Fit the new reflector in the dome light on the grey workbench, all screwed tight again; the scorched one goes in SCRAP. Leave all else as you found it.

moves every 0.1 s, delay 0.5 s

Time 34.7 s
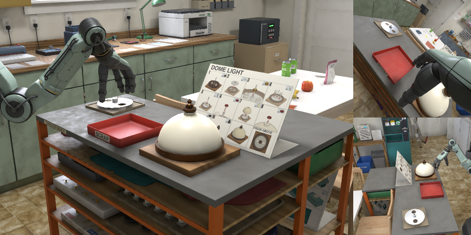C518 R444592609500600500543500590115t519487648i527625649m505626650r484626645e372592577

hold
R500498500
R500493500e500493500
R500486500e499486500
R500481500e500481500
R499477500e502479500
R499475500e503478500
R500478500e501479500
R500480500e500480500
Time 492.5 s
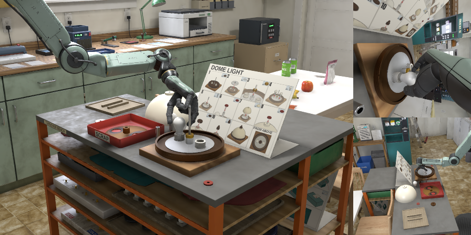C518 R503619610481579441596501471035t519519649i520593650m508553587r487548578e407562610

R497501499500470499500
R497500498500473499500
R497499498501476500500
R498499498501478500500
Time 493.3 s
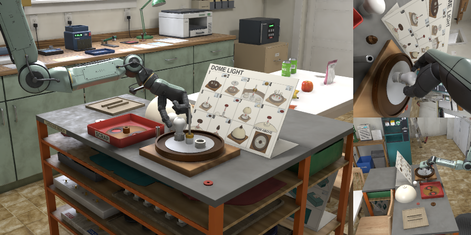C518 R501619610532579447585501552038t519517649i520595650m508553589r487548580e377573592

R498500497500481500500
R499500497500480500500
R499501497500478500500
R500500497500477500500t500502500i500498500
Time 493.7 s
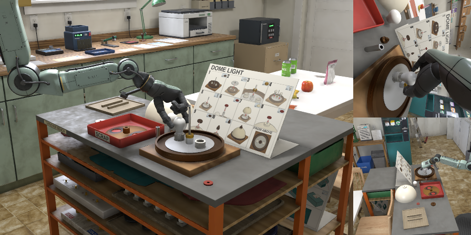C518 R501619610548579462561501579038t519517649i520595650m508553589r487548580e374574589

R500500496500475501500t500504500i500497500r500500499
R500501496500471501500t500501500i500499500r500500499
R500501496500469501500t500503500i500497500r499500500
R501500495500470501500t500506500i500494500r500500501
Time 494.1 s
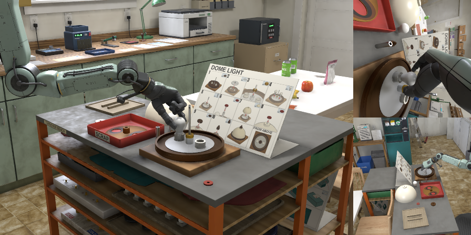C518 R501619609558578479533500594038t519517649i520595650m508553589r487548580e375574588

R501499497500481501500t500510500i500491500
R500500499t500511500i500489500
R499500500500499501500t500503500i500497500r500500499
R499500500500501501500t501505499i501494499m500500497r500500497
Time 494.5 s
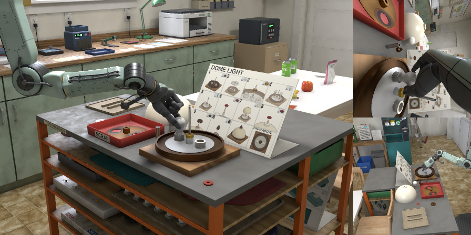C518 R501619609562578506490500600034t519520649i520593650m508553589r487548579e387572585

R500501502500512501500t502511497i502490497m500500496r500500496
R500502504500525501500
R499501505499530500500t502514497i502487497m500500496r500500496
R499501504499530500500m500500496
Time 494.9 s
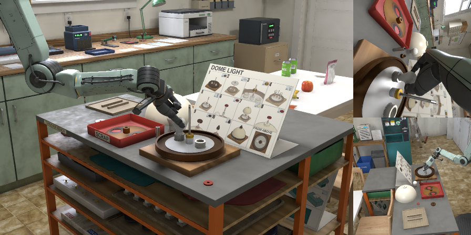C518 R501618608560578516474500596023t519527649i519585650m508553589r487548580e394570583

R500501504500528500500i501488498r500500497
R500501504500525499500m500500496r500501497
R500501503500523499500
R500501503500521499500m500500496r500501497
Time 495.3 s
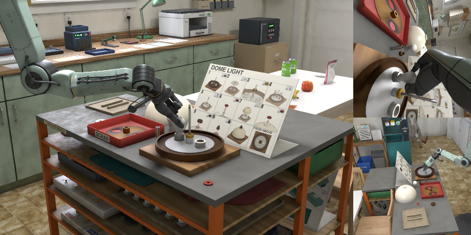C518 R501619609561579501498500600022t519527648i520584649m508553585r487548576e383572586

R501501503500520499500
R501501503500520500500m500501497r500501497
R501501503499520500500
R502501503499520500500
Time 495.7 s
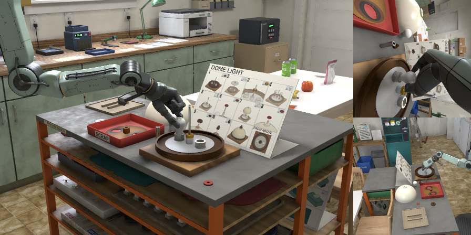C518 R501619609556579476539500592022t519527648i520584649m508553581r487549572e375574588

R502501503500520500500r500502499
R502501502500522500500
R503501502500524500500
R503501502499525500500
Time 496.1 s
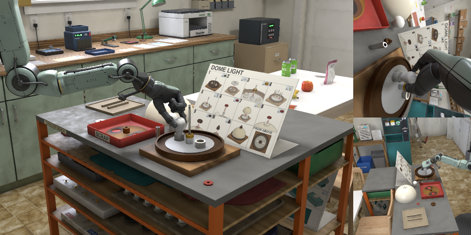C518 R501619609545579458568500573023t519527648i520584650m508554577r487550569e374574590

R504501502499528500500
R505501502500531500500
R505501501500532500500
R505501501499531500500
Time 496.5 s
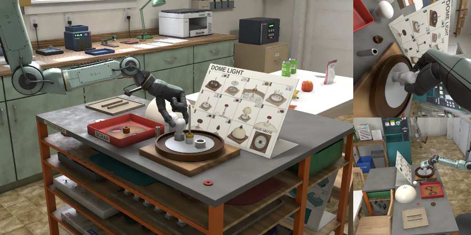C518 R502619609529579446588500547023t519527648i520584650m508554576r487552568e380573594

R505501500499531501500
R504501499500528501500t502509499i501492499
R503500500500517500500t501502500i500498500
R501500500500507500500t500499500i500501500
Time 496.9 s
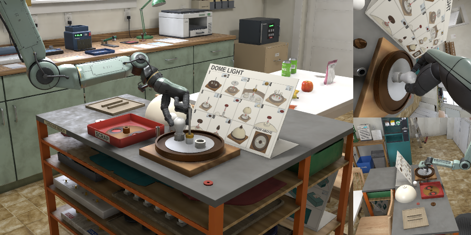C518 R502619610506579439600500509023t518527648i520584650m508554576r487552568e393569602

R500500500
Rt501500500i500501500
Rt501500500i500501500
Rt501497500i500504500
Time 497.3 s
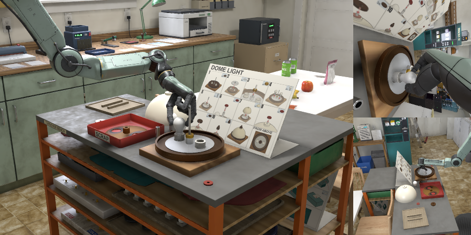C518 R503619609480579442595500467023t518526649i520584650m508554576r487552568e409561611

Rt501493500i500508500m500499505r500498504
Rt501492500i500507500m500498508r500497508
Rt501496500i500504500m500498509r500497508
R500500500500496500500m499500507r500498507
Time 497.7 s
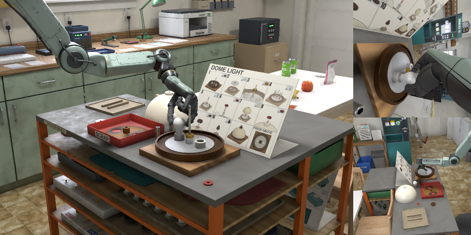C518 R503619610478579443593500464026t518525649i520586650m508554576r487552568e409560611

R498501501500484500500m499501505r500499505
R496500501500473500500t500499500i500502500m500501504
R494499500500469500500
R494500499500468500500t500499500
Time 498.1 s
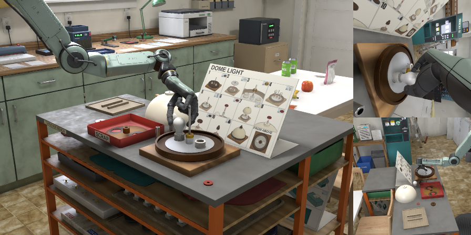C518 R503619609478579443593500464035t519518649i520593650m508552582r487550573e409560611

R495501499500468500500
R497500499500469499500
R497500499501472499500
R497500498501475500500
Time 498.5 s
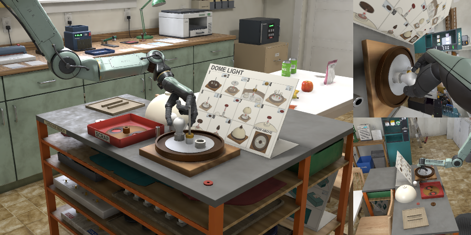C518 R503619610495579439600501492036t519518649i520594650m508553589r487548579e396568604

R497499498501477500500
R498499498501479499500
R499500498500480499500
R499501497500480500500
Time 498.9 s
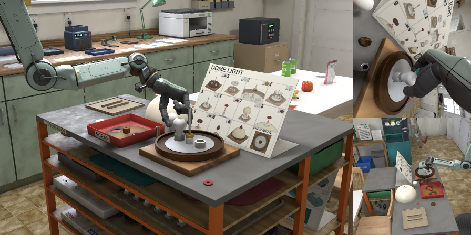C518 R502619610524579443592501539037t519517649i520595650m508553589r487548579e381573594

R498500497501480500500
R498500498501481500500
R499501497500481500500
R500501497500479500500
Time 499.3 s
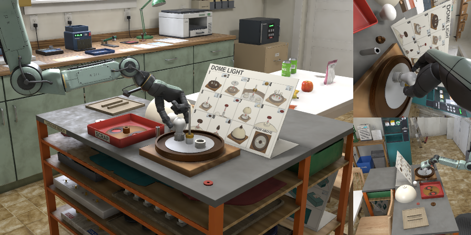C518 R501619610542579455573500568037t519517649i520595650m508553589r487548579e374574590

R499500497500478501500
R500500497500476501500t500501500
R500501496500473501500t500505500i500496500m500500499r500500499
R500500496500471501500t500503500i500498500m499500500r500500501
